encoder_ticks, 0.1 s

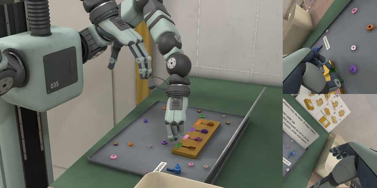R joints 154 27 57 84 72 -26 -36, 529 -190 278, 0 0 -100, 100 0 0, 81, tips 13 -10 103, 18 89 104, 3 90 105, -11 90 102. L joints 129 6 39 86 12 -27 -62, 548 -11 31, 3 12 -99, -37 93 10, 6, tips 15 -26 91, 15 -51 92, 5 -38 56, -8 -35 50. Torso joints 518. Base. Camera 1019 -879 549, -52 78 -36, 84 55 -1
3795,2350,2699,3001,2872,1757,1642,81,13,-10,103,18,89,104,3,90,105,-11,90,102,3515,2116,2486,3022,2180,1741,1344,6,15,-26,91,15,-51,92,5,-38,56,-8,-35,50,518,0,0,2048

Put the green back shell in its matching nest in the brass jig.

3795,2350,2698,3001,2872,1757,1642,81,13,-10,103,18,89,104,3,90,105,-11,90,102,3519,2095,2494,3017,2230,1782,1434,0,15,-29,89,15,-47,90,5,-38,56,-8,-35,50,518,0,0,2048
